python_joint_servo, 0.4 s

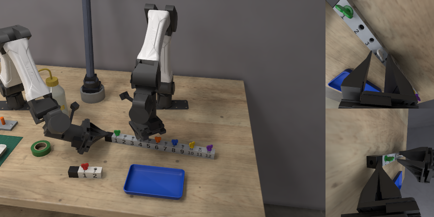R joints 40 29 118 -12 39 52, 281 88 32, -17 88 -45, -8 44 89, 0. L joints 13 7 115 58 90 41, 307 215 45, 1 0 -100, -48 88 0, 32. Camera 1117 256 710, -82 3 -57, 3 100 1
right.servo_j([0.700, 0.511, 2.062, -0.201, 0.676, 0.902])
right.gripper.move(0.000)
left.servo_j([0.221, 0.116, 2.007, 1.010, 1.575, 0.721])
left.gripper.move(0.032)

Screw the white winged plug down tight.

left.servo_j([0.174, 0.026, 2.103, 1.003, 1.575, 1.290])
